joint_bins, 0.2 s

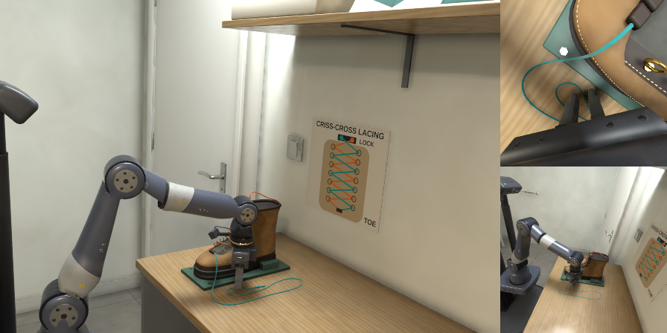R joints 15 28 74 4 77 -162, 517 -112 19, 3 5 -100, 57 82 6, 20. Torso joints 305. Base. Camera -205 -1167 642, 56 80 -21, 83 -56 6

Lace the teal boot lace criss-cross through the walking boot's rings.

129 138 112 126 134 124 47 128 128 128 128
